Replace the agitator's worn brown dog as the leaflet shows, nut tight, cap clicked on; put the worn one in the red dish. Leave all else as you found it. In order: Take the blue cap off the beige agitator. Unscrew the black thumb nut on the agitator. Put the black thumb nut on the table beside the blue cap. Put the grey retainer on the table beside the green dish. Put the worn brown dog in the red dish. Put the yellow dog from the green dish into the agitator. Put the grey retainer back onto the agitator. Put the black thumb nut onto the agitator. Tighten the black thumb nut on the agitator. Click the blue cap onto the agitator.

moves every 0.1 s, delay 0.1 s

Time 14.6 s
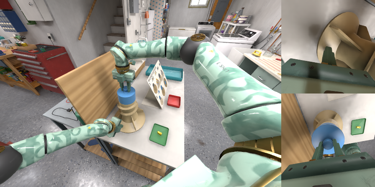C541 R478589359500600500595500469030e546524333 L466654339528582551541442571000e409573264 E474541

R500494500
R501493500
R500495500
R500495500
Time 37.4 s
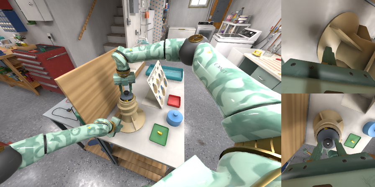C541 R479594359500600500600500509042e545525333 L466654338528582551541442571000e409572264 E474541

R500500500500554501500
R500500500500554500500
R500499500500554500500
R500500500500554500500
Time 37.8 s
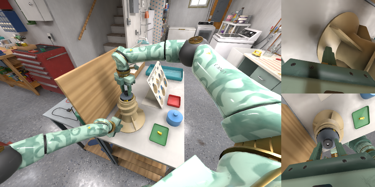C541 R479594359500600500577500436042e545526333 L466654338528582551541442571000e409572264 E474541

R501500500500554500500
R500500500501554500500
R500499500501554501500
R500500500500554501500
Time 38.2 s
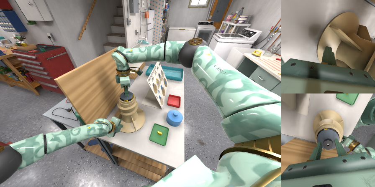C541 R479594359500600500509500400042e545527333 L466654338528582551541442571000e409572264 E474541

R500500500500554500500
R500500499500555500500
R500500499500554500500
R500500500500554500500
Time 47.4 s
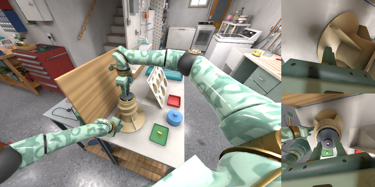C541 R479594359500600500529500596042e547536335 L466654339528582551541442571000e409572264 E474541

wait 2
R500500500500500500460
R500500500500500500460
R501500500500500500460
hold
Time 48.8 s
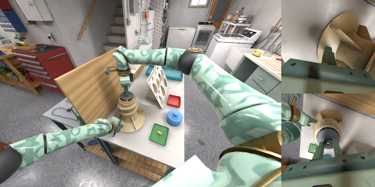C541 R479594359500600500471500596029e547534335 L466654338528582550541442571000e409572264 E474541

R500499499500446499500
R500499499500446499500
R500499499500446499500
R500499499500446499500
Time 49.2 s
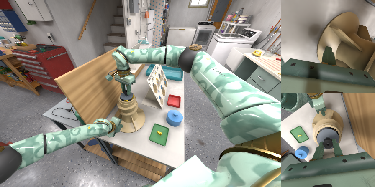C541 R479594359500600500412500547029e547532334 L466654338528582550541442571000e409572264 E474541

R500499498500446499500
R500499498500446499500
R501499498500446499500
R501499498500446499500
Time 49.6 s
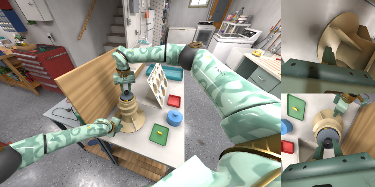C541 R479594359500600500404500471029e546530334 L466654338528582550541442571000e409572264 E474541

R501499499500445499500
R501499499501446499500
R501499499501446499500
R501499499500446499500
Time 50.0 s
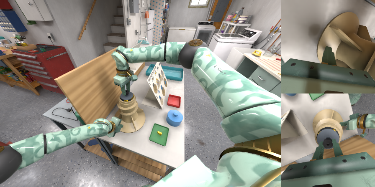C541 R478594359500600500445500417029e546528333 L466654338528582550541442571000e409572264 E474541

R501499499500446499500
R502499499501446499500
R502499499501446499500
R502499500501446499500
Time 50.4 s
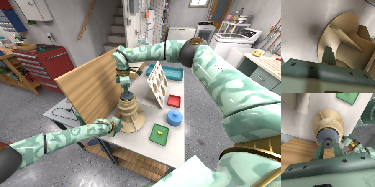C541 R479594359500600500529500404029e546526333 L466654338528582550541442571000e409572264 E474541

R501499500501446499500
R501499500501446499500
R501499500501446500500
R501499500501446500500
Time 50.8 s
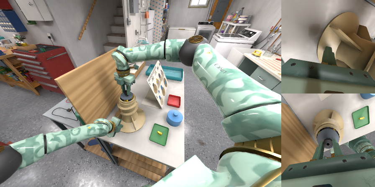C541 R479594359500600500588500453029e545525333 L466654338528582550541442571000e409572264 E474541

R501499500501446499500
R501499500501446500500
R500499500501449500500
R500499500501468500500
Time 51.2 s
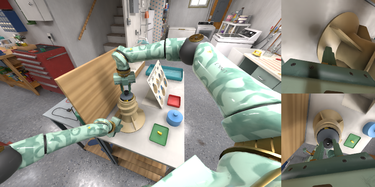C541 R479594359500600500596500529029e545524333 L466654338528582550541442571000e409572264 E474541

R500499500500487500500
hold
hold
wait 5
R500499500501500500513
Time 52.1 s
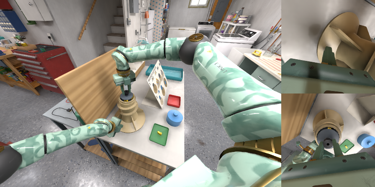C541 R479594359500600500588500547029e545524333 L466654338528582551541442571000e409572264 E474541

hold
R500499500
hold
R500500500500512500500
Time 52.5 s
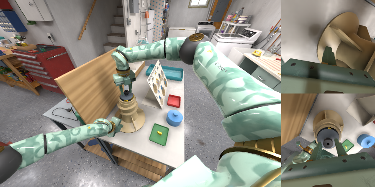C541 R479593359500600500588500547042e545523333 L466654339528582551541442571000e409572264 E474541

R500500500500533500500
R500500500500548500500
R500500500500553500500
R500500499500554501500
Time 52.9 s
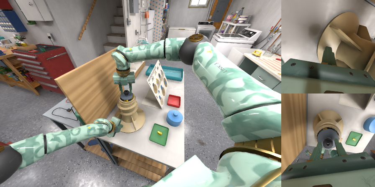C541 R479594359500600500600500499042e545524333 L466654338528582551541442571000e409572264 E474541

R500499499500554501500
R500499500500554501500
R500500501500554500500
R500500500500554500500
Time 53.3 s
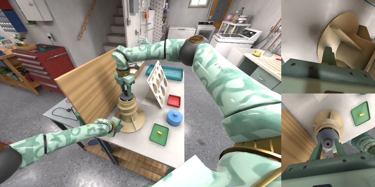C541 R479593359500600500570500429042e545525333 L466654339528582551541442571000e409572264 E474541

R500500499500554500500
R500500500500554501500
R500500500500555501500
R500499500500554500500
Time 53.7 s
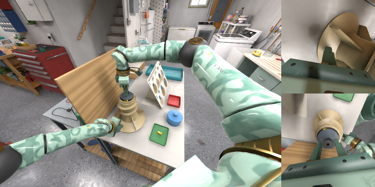C541 R478594359500600500499500400042e545526333 L466654339528582551541442571000e409572264 E474541

R500499500500554500500
R500500500501554500500
R501500500500554500500
R501500499500554500500
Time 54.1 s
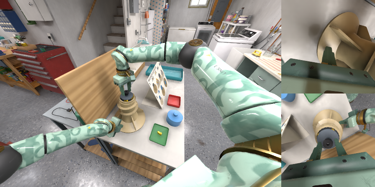C541 R478593359500600500429500430042e546528334 L466654338528582551541442571000e409572264 E474541

R500500499500554500500
R499500500500554500500
R500500500500554500500
R500500500500542500500
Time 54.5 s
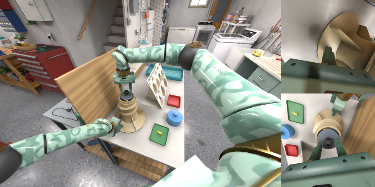C541 R479593359500600500400500501042e546530334 L466654339528582551541442571000e409572264 E474541

R500500500500521500500
hold
hold
R500499500500500500460
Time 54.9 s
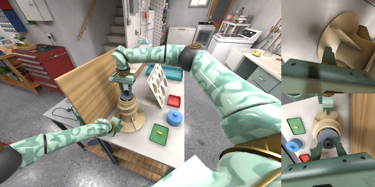C541 R479594359500600499404500529042e546531334 L466654338528582551541442571000e409572264 E474541

R500499500501500500460
R500499500501500500470
hold
R500499500500496500500
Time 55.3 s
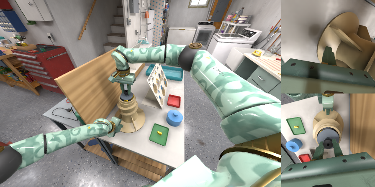C541 R479594359500600500404500529029e546530334 L466654338528582550541442571000e409572264 E474541

R500499500500478500500
R500499499500459500500
R500499499500449500500
R500499499500447500500
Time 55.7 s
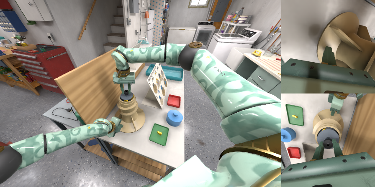C541 R479594359500600500400500499029e546530334 L466654338528582551541442571000e409572264 E474541

R500499499500447500500
R500499499500447499500
R500499499500447499500
R500499499500446499500
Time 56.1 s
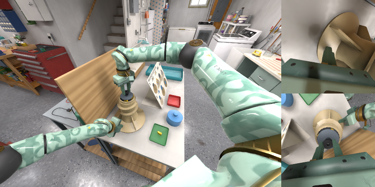C541 R479593359500600500428500430029e546528334 L466654338528582550541442571000e409572264 E474541

R500499499500446499500
R500499499500447499500
R500499499500447499500
R500499499501447499500
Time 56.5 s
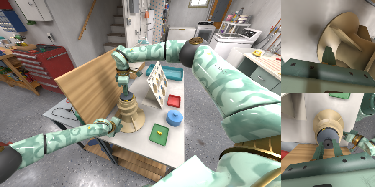C541 R479593359500600500508500400029e545526333 L466654338528582550541442571000e409572264 E474541

R500499499501447499500
R500499499500446499500
R500499499500446499500
R500499499500447500500
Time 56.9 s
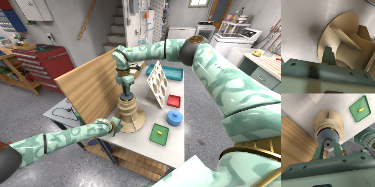C541 R479593359500600500569500427029e545525333 L466654338528582550541442571000e409572264 E474541

R500499499500447500500
R500499499500446499500
R500499499500446499500
R500499499500450500500
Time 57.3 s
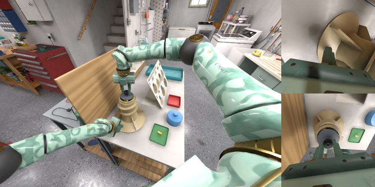C541 R479593359500600500600500506029e545524333 L466654338528582550541442571000e409572264 E474541

R500499499501469500500
R500498499500488500500
R500497499
R500496499
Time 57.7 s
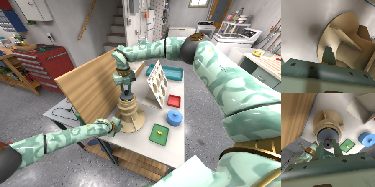C541 R479593359500600500590500543029e545523332 L466654338528582550541442571000e409572264 E474541

hold
hold
hold
R500493499
R501488499
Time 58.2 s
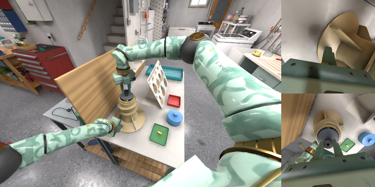C541 R479592359500600500591500542029e545523332 L466654338528582550541442571000e409572264 E474541

R505484497500501500500
R512485495500502500500
R526491490500504500500
R538501484500506500500
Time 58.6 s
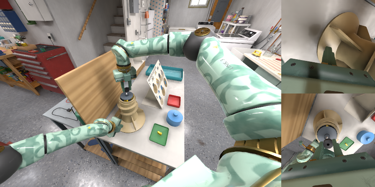C541 R480587358500600500591500542029e548519332 L466654339528582551541442571000e409572264 E474541

R549510479500508500500
R555517476499511499500
R558522475499513499500
R557526475499514500500
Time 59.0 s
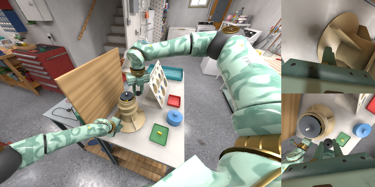C541 R500590350499600501595500530029e569519331 L466654339528582551541442571000e409572264 E474541

R556529475499514500500
R554531477499515499500
R552535477499516499500
R551538477499516499500
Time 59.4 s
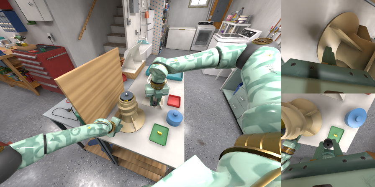C541 R520599341499600501599501513029e591527325 L466654338528582551541442571000e409572264 E474541

R549540478500515500500e544532471 Le501500500
R546542480500514500500e540535467
R542544482500514499500e532527470
R537544484500512499500
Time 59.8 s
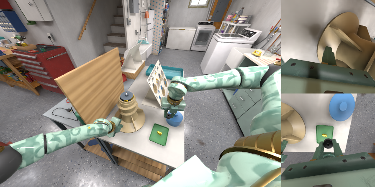C541 R543618331499600500599501488029e610540313 L466654338528582551541442571000e409572264 E474541

R530544487500511500500
R524544489500509500500
R517541492500507500500
R511538495501505500500e496512503
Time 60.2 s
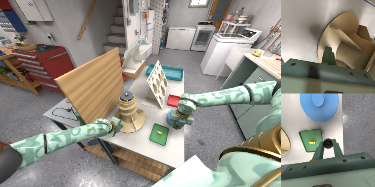C541 R556635326500600500596500473029e616546306 L466654339528582551541442571000e409572264 E474541

R507534497501504500500
R503530498500503500500
R501524500
R500519500
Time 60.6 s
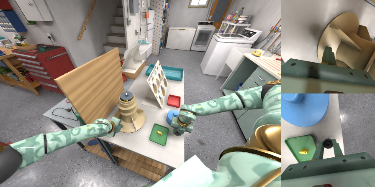C541 R560652324500600500594500466029e613550308 L466654339528582551541442571000e409572264 E474541

R500513500
R500509500
hold
hold
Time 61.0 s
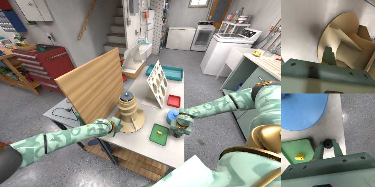C540 R560658324500600500594500466029e611553311 L466654339528582551541442571000e409572265 E474541

R500504500500500500510
R500504500500500500509
hold
hold
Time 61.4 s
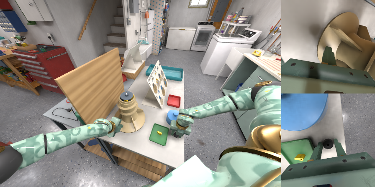C540 R560659324500600500594500466038e610553311 L466654339528582551541442571000e409572264 E474541

R500499500
R500495500
R499488500
R499476500
